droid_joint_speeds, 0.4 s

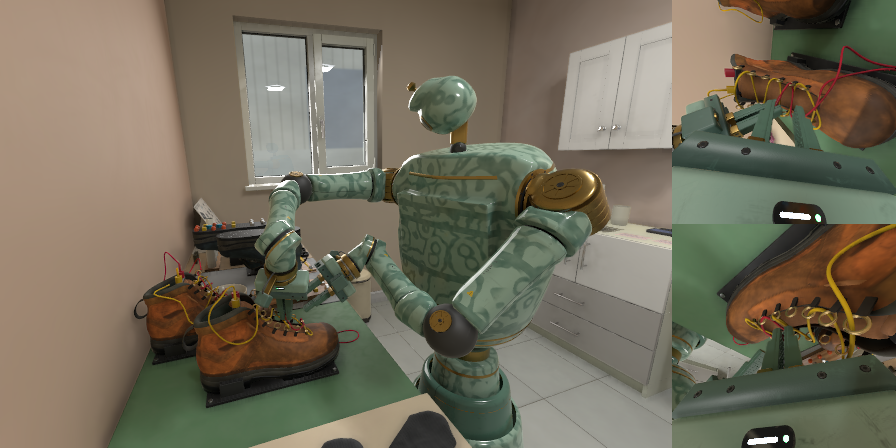R joints 103 16 -108 83 -124 116 -30, 498 -126 915, -13 -33 -94, 85 -52 7, 4. L joints 54 -6 -84 103 28 -120 20, 445 -138 926, 84 -17 -51, -48 18 -86, 26. Torso joints 298. Base. Camera 710 511 1280, -47 -85 -22, -87 49 -3

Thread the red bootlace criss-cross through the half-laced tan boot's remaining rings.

[0.03, -0.23, -0.19, -0.21, 0.10, 0.10, -0.54, 1.00, 0.06, 0.00, 0.02, -0.07, 0.01, 0.09, -0.04, 0.76, 0.000, 0.000, 0.000, 0.000]
